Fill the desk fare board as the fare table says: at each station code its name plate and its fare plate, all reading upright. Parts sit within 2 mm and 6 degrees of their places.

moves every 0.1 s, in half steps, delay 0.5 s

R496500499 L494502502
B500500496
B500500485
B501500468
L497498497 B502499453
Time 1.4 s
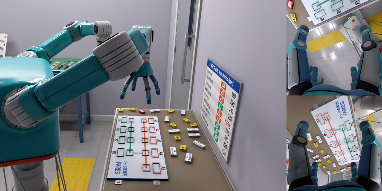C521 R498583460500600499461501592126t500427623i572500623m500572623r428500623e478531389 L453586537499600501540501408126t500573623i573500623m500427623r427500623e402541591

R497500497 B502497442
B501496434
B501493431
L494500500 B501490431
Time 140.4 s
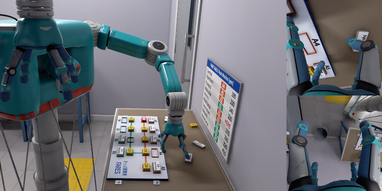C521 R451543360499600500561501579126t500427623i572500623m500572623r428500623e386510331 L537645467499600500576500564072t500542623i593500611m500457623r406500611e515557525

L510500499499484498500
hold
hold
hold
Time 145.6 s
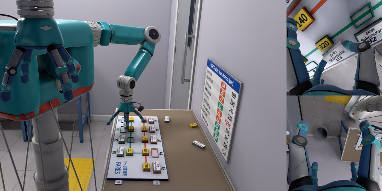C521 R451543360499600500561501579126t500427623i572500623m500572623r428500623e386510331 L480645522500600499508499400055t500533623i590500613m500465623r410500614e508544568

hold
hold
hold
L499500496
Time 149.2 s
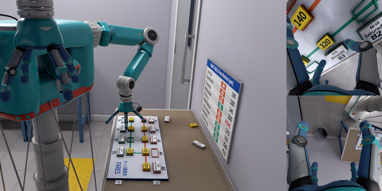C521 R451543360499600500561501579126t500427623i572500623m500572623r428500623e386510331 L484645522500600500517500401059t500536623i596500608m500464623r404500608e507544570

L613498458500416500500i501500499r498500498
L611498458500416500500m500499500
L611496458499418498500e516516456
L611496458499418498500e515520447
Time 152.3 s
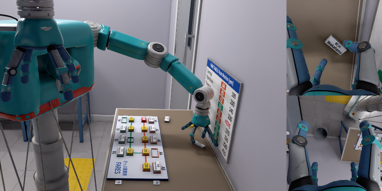C521 R451543360499600500561501579126t500427623i572500623m500572623r428500623e386510331 L566648491500600500576500565055t500534624i595500609m500466623r406500611e514560527

Lt500487500m500513500
Lt500486499m500513499
Lt500490499m500511499
Lt500497498i500500499m500505498r500500499
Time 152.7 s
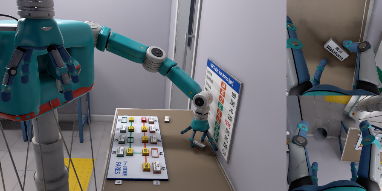C521 R451543360499600500561501579126t500427623i572500623m500572623r428500623e386510331 L566653492500600500576500565054t500534624i595500609m500466623r404500609e512564524

Lt500499499i499500500m500503499r501500501
Lt500497499i499500501m500504498
Lm500503499
L496490499r501500500
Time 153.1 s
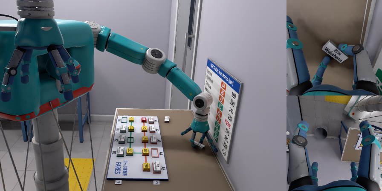C521 R451543360499600500561501579126t500427623i572500623m500572623r428500623e386510331 L566654491500600500576500565025t500518623i595500610m500480623r405500610e512564524

L496480499
L494466502
L489456505500502500500m500504499r502500502
L472458517500506500500
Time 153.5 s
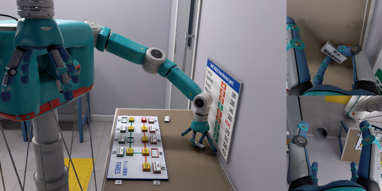C521 R451543360499600500561501579126t500427623i572500623m500572623r428500623e386510331 L566654491500600500576500565021t500517623i592500613m500482623r407500611e512564524

L452466529500510500500
L428480545500514500500
L410492554500520500500i499500500r499500499
L399498560501522502500
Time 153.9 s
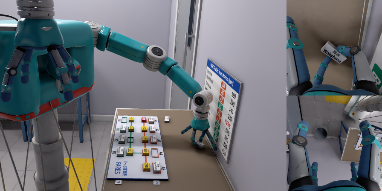C521 R451543360499600500561501579126t500427623i572500623m500572623r428500623e386510331 L566649492500600500576500565021t500516623i593500611m500482623r408500612e514558529

L396498563501524502500
L394498563500524500500i498500501r501500500
L394498563500524500500e469472576
L394500563501524502500e466476569
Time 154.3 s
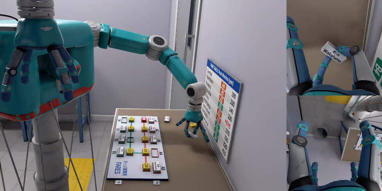C521 R451543360499600500561501579126t500427623i572500623m500572623r428500623e386510331 L554644500501600500582499558021t500516623i593500611m500482623r410500614e515548548

L396500565501522502500e463480565
L396500565501522502500e459480567
L396498565500524500500
L396498563500524500500
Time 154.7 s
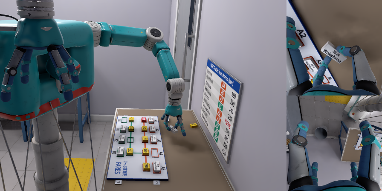C521 R451543360499600500561501579126t500427623i572500623m500572623r428500623e386510331 L533644514501600500590499543021t500516623i591500612m500482623r410500613e509541566

L396500565502522501500
L400502564502522501500
L403504560500522500500e451486546
L417508550500518500500
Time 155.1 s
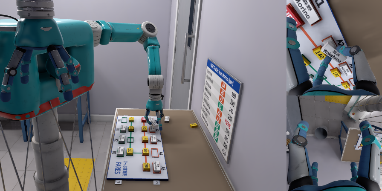C521 R451543360499600500561501579126t500427623i572500623m500572623r428500623e386510331 L511644528500600500596500527021t500516623i590500613m500482623r410500613e501537579

L436508538500514500500
L461506524500508500500
L483502512500504500500
L492500502
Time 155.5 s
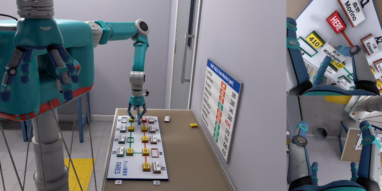C521 R451543360499600500561501579126t500427623i572500623m500572623r428500623e386510331 L489644543500600500600500510021t500516623i590500613m500482623r410500613e490535591

hold
hold
hold
hold
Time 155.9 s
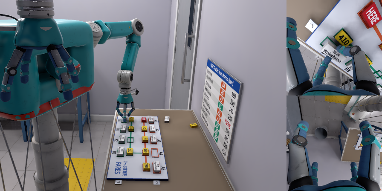C521 R451543360499600500561501579126t500427623i572500623m500572623r428500623e386509331 L478646550500600500600500501021t500516623i590500613m500482623r410500613e486535594

hold
L499500496
hold
hold
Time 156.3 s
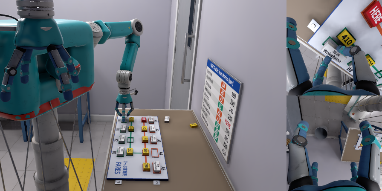C521 R451543360499600500561501579126t500427623i572500623m500572623r428500623e386509331 L477646551500600500600500501021t500516623i590500613m500482623r410500613e486535594

hold
L498506499502504499500
L498514499502506499500
L498516499500504500500
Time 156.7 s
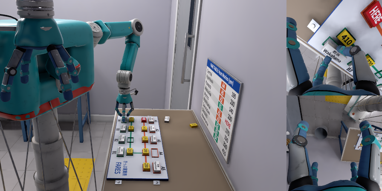C521 R451543360499600500561501579126t500427623i572500623m500572623r428500623e386509331 L478646550500600500600500501021t500516623i590500613m500482623r410500613e486536594

L498512499
L497510497
L497508497
hold
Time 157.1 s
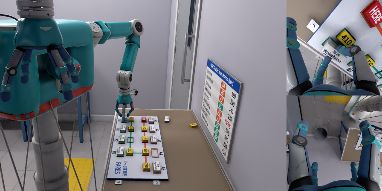C521 R451543360499600500561501579126t500427623i572500623m500572623r428500623e386509331 L478647550500600500600500499021t500516623i590500613m500482623r410500613e487537594

L499500498t500498499
Lt500499500m500501500
Lt500501500m500499500
Lt500502500m500498500
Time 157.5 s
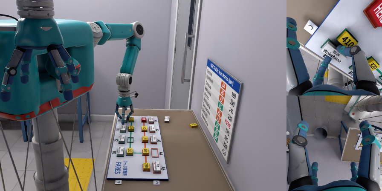C521 R451543360499600500561501579126t500427623i572500623m500572623r428500623e386509331 L477650550500600500600500498021t500516623i590500613m500482623r410500613e488540593

Lt500503500m500497500
hold
Li502500499m500499500r498500498
Lt500501500i503500498r497500498
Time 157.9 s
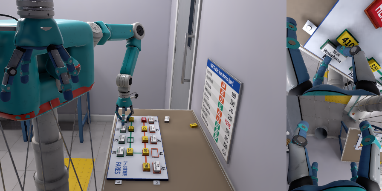C521 R451543360499600500561501579126t500427623i572500623m500572623r428500623e386509331 L477651550500600500600500498022t500517624i590500613m500482624r410500613e488540593

Lr497500498
L498494499t500501500
L498488501t500502500
L502478499500498500500t500501500i502500499r499500499
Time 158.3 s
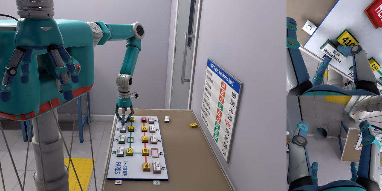C521 R451543360499600500561501579126t500427623i572500623m500572623r428500623e386509331 L477651550500600500600500498027t500519623i590500613m500479624r410500613e488540593

L508472500500494500500t500504500i503500498m500497500r498500498
L525472501500482500500t500512500m500489500r497500498
L547478505500466500500t500519500i501500499m500481500
L571486508500450500500t500518500m500481500
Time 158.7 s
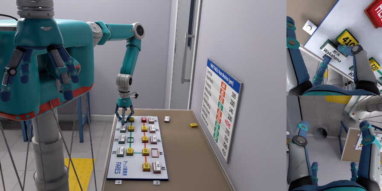C521 R451543360499600500561501579126t500427623i572500623m500572623r428500623e386509331 L477650550500600500600500498028t500520623i593500611m500479624r407500611e487539593

L588494509500438500500m500487499e512480490
L599496510500432500500i502500498
L603496511500428500500
L604498512500428500500m500499500
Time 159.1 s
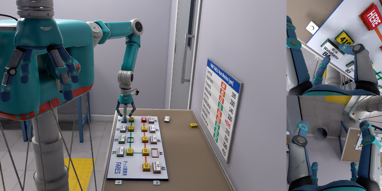C521 R451543360499600500561501579126t500427623i572500623m500572623r428500623e386509331 L482645551500600500600500508042t500528623i596500609m500473624r404500609e485533595

L604498512499428498500
L602500511499430498500
L595504511500432500500
L580506509500442500500
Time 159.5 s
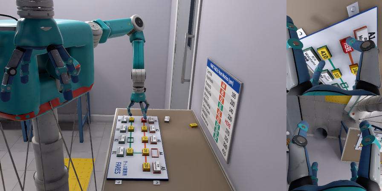C521 R451543360499600500561501579126t500427623i572500623m500572623r428500623e386510331 L502644553500600500585500552071t500543623i594500610m500458623r404500609e488531592

L561506507500456500500
L537504504499474498500
L517502501499486498500
hold
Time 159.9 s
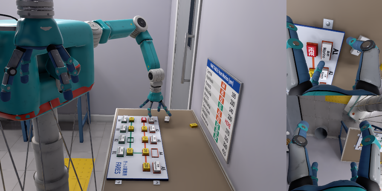C521 R451543360499600500561501579126t500427623i572500623m500572623r428500623e386510331 L525645556500600500547500588072t500543623i594500610m500457623r404500609e494534587

hold
hold
hold
hold
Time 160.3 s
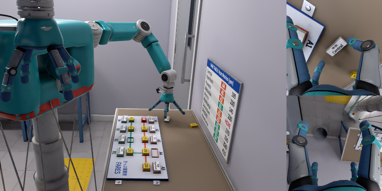C521 R451543360499600500561501579126t500427623i572500623m500572623r428500623e386510331 L537646558500600500520500598072t500543623i594500610m500457623r404500609e497537584

L496496499
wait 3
L498510499e510506491
L498522499e509516489
L497526497e506520492
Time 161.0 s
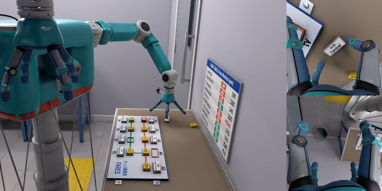C521 R451543360499600500561501579126t500427623i572500623m500572623r428500623e386510331 L537646558500600500518500598072t500543623i594500610m500457623r404500609e497537584

L496524499
L496518499
L498510499t500496500i502500498m500504500
L497504497t500488500m500512500
L497500497t500488500m500512500
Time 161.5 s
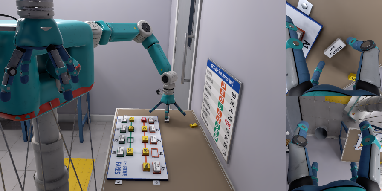C521 R451543360499600500561501579126t500427623i572500623m500572623r428500623e386510331 L537650558500600500519500598072t500543623i594500610m500457623r404500609e498539582

Lt500498499m500503499
Lt500498499i500500499m500504499r501500501
Lt500496499m500505499r502500502
L498496499i499500500r503500502
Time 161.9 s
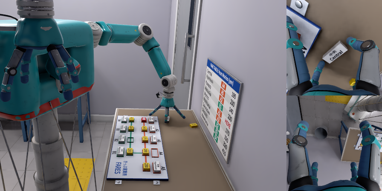C521 R451543360499600500561501579126t500427623i572500623m500572623r428500623e386510331 L537654558500600500519500598069t500541623i594500610m500459623r404500609e499542581

L498490499
L497480497r501500501
L496468495500502500500r503500502
L495458491500508500500
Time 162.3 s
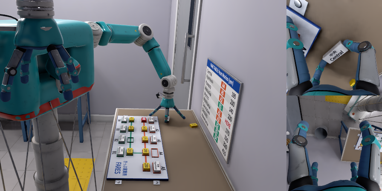C521 R451543360499600500561501579126t500427623i572500623m500572623r428500623e386510331 L537654558500600500519500598056t500535623i593500611m500465623r404500609e499542581

L491458476500522500500
L485468458502538499500
L483482438502558499500
L479492423501574502500
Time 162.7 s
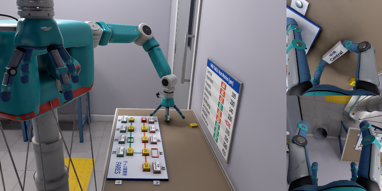C521 R451543360499600500561501579126t500427623i572500623m500572623r428500623e386510331 L537651558500600500519500598055t500533623i589500614m500465623r407500611e498539582

L478496415501582502500
L476498413500584500500e529506464
L475498411500584500500
L475498411500584500500
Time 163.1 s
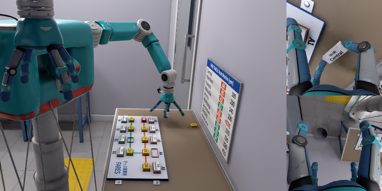C521 R451543360499600500561501579126t500427623i572500623m500572623r428500623e386510331 L535644552500600500539500592055t500533623i589500614m500465623r410500613e499536582

L477498411500586500500
L477498411499586498500
L475498411500586500500e528508441
L475496411500586500500
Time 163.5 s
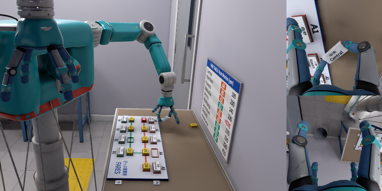C521 R451543360499600500561501579126t500427623i572500623m500572623r428500623e386510331 L531644534500600500585500553055t500533623i589500614m500465623r410500613e505537574

L478498413502584499500
L476498413500584500500
L477498411499586498500
L475498411499586498500e514508429
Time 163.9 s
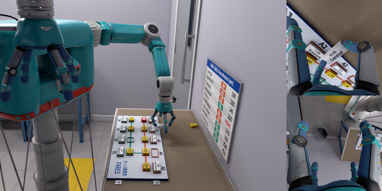C521 R451543360499600500561501579126t500427623i572500623m500572623r428500623e386510331 L526644515500600500600500491055t500533623i589500614m500465623r410500613e511540562

L476500413500584500500e511506426
L478504419500580500500e506508431
L482506432500568500500
L486506446500554500500
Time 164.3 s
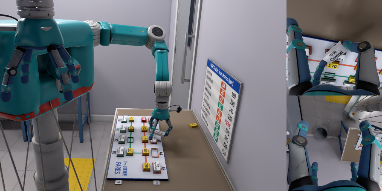C521 R451543360499600500561501579126t500427623i572500623m500572623r428500623e386510331 L521644496500600500574500433055t500533623i589500614m500465623r410500613e515542547

L490504466499532498500
L493502483499516498500
hold
hold
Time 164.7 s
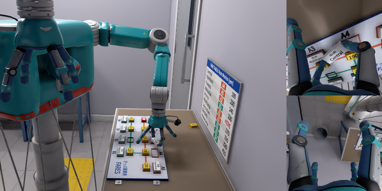C521 R451543359499600500561501579126t500427623i572500623m500572623r428500623e386510331 L517645478500600500522500403055t500533623i589500614m500465623r410500613e517544531

L499498498500500500500
hold
L498498499
hold
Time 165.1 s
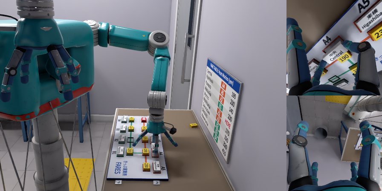C521 R451543360499600500561501579126t500427623i572500623m500572623r428500623e386510331 L515646472500600500501500400055t500533623i589500614m500465623r410500613e517545527

hold
hold
L498502501
L499504502
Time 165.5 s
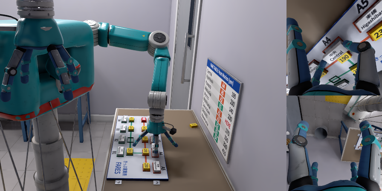C521 R451543360499600500561501579126t500427623i572500623m500572623r428500623e386510331 L515646472500600499501499400055t500533623i589500614m500465623r410500613e517545527

L499508502
L500512500
L498514499
L498512499
L498510499
L498508499
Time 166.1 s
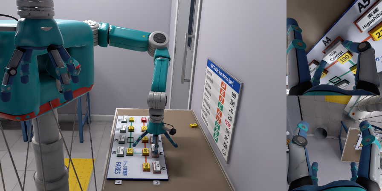C521 R451543360499600500561501579126t500427623i572500623m500572623r428500623e386510331 L515647473500600499501499400055t500533623i589500614m500465623r410500613e517546527

hold
L499500498t500498499i503500498m500504499
Lt500499500i501500499m500501500
Lt500501500i501500500m500499500
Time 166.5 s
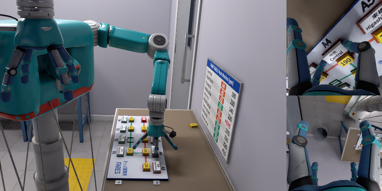C521 R451543360499600500561501579126t500427623i572500623m500572623r428500623e386510331 L515650473500600500501500400055t500533623i589500614m500465623r410500613e516548526

Lt500502500m500498500
Lt500503500m500496500
Lt500504500i499500500m500495500
L498498501t500505500i503500497r497500498
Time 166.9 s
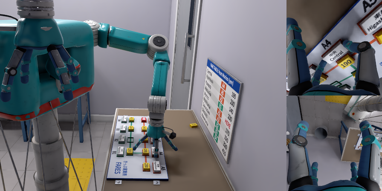C521 R451543360499600500561501579126t500427623i572500623m500572623r428500623e386510331 L515651473500600499501499400055t500534623i590500614m500465623r410500613e516549526

Li505500496r495500497
Lr495500496
Li504500497
Li503500497r498500498
